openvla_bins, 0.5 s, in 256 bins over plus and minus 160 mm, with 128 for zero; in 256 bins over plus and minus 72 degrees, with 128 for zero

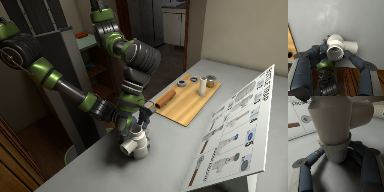R -19 191 624, 48 70 -53, -88 35 -33, 49, tips 0 -33 145, 12 33 146, -12 33 146. L -27 109 555, 10 80 59, -67 50 -55, 40, tips 0 28 145, 12 -29 146, -12 -29 146. Base. Camera 544, -10 -80 -59

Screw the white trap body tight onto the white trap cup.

128 128 128 128 128 128 70 128 128 128 128 128 128 128 128 128 128 128 127 124 96 105 66 128 125 128 128 132 128 128 132 128 128 128 128
